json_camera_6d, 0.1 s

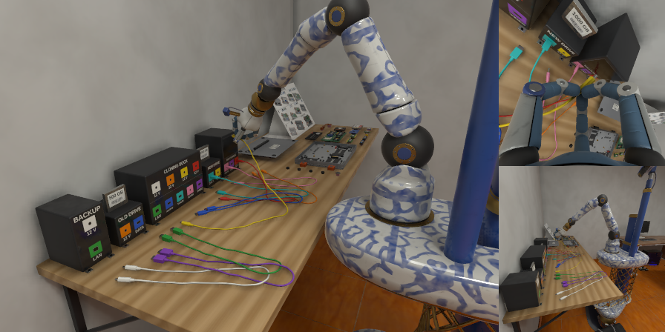R -41 -103 1204, -41 53 74, 37 -64 67, 4, tips 0 -11 133, 7 4 130, -8 5 133. Base. Camera 494, -4 -94 -34
{"arm": {"position": [-0.041, -0.103, 1.204], "rotation": [-0.832, -0.550, -0.066, 0.371, -0.641, 0.672], "gripper": 0.004, "thumb": [0.000, -0.011, 0.133], "index": [0.007, 0.004, 0.130], "middle": [-0.008, 0.005, 0.133]}, "base": [0.000, 0.000, 0.000]}

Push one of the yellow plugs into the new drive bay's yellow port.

{"arm": {"position": [-0.040, -0.072, 1.221], "rotation": [-0.844, -0.515, -0.148, 0.270, -0.647, 0.713], "gripper": 0.000, "thumb": [0.000, -0.007, 0.130], "index": [0.005, 0.003, 0.129], "middle": [-0.004, 0.000, 0.128]}, "base": [0.000, 0.000, 0.000]}
